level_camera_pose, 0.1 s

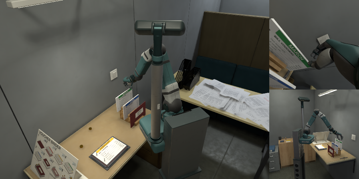R -88 893 1429, 6 93 37, -78 -19 60, 18, tips 15 30 124, 21 63 125, 4 64 125. Base. Camera 1188, -2 54 84, 100 4 0
R478723607506593537422481560018t500500500i500500500m500500500 B500500500

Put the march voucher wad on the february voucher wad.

hold
